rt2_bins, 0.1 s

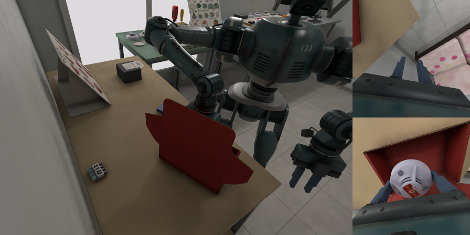R 446 -216 124, 7 -3 -100, 26 96 -1, 100. L 501 122 121, 25 -1 -97, 1 100 -1, 31. Base. Camera 922 -158 620, -73 -21 -66, -34 94 8

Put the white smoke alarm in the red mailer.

0 131 141 127 128 128 128 35 128 128 128 128 128 128 183 128 128 128
